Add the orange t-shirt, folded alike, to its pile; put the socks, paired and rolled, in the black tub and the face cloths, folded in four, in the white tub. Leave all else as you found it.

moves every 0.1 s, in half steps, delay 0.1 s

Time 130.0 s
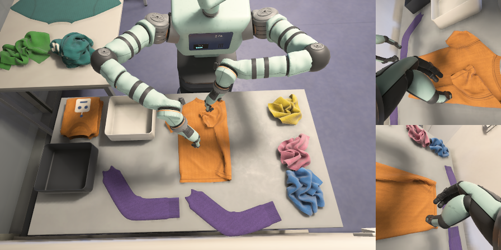C564 R496715341489599508581514442029t513518604i517560605m503561605e422656394 L527716381525595518573469561034t513484605i518437605m503437605e608653391

R456476539504498502500m500502500 L551466485498482504500
R454474540504496502500t500498500i500503500m500502500 L556464484499482505500t500501500
R454476540502496503500t500498500m500502500 L559464482499482505500t500501500
R457478538502498503500 L557468483498484504500
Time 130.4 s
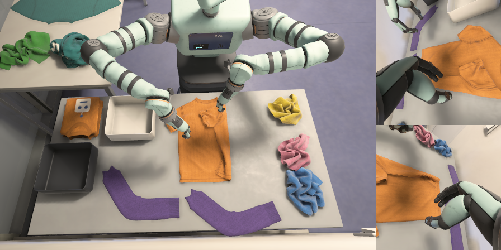C564 R485710349487599509582516444034t513516604i517563605m503563605e413653403 L539709376518596520565473571035t513485605i518437605m503436605e620650399

R473486525 L536478491498490501500
hold
R498498501
hold
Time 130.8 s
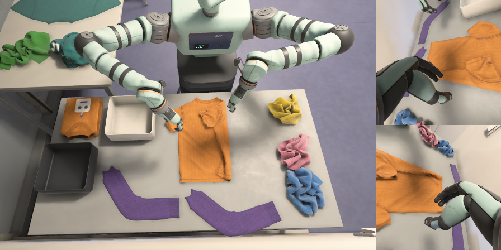C564 R480708354486599509582517445036t513515604i517564606m503564605e410653406 L545705375516597520560474575036t513485605i518437605m503436605e624650402

hold
hold
hold
R501496502
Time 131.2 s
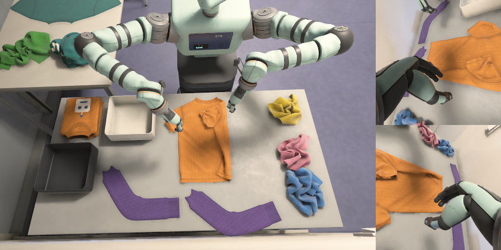C564 R480708353486599509582517445036t513515604i517564606m503564605e410653406 L545705375516597520560474575036t513485605i518437605m503436605e624650402

hold
hold
hold
R506506483499496498500e513504483 L462504506499508503500
R508516461498494497500e521512472 L423512510496514505500
